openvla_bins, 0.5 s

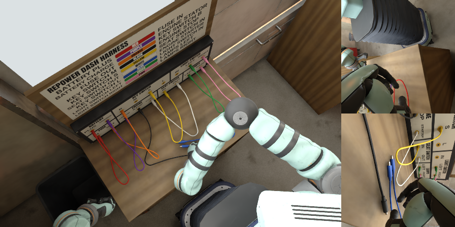R 122 152 1049, 58 8 81, -28 -91 30, 9, tips 14 23 90, 15 55 91, 5 36 62. L -234 283 888, -38 -20 90, -91 -11 -40, 10, tips 14 -23 90, 14 -56 91, 5 -36 63. Base. Camera 1075, 0 -31 -95

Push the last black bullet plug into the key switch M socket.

128 130 138 133 130 141 32 128 128 128 128 128 128 128 128 128 128 128 128 128 128 128 33 128 128 128 128 128 128 128 128 128 128 128 128
